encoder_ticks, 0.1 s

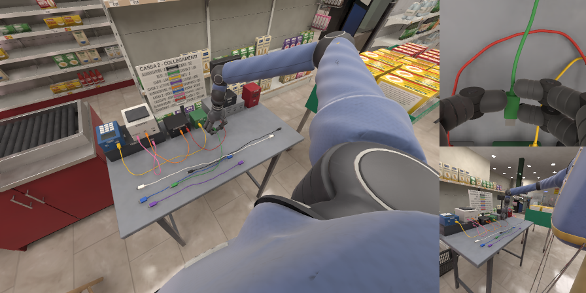R joints 91 61 -111 101 -65 -2 43, 725 -458 65, 6 7 -100, 7 99 8, 7, tips 0 -17 158, 15 10 159, -15 15 160. Torso joints 853. Base. Head -36 50. Camera 119 -54 784, 52 -38 -77, -59 -81 0
3084,2744,788,3196,1305,2020,2539,7,0,-17,158,15,10,159,-15,15,160,853,0,0,2048,1638,2614

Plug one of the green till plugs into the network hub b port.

3068,2703,785,3121,1330,2033,2515,0,0,-4,151,15,1,154,-15,4,155,855,0,0,2048,1638,2614
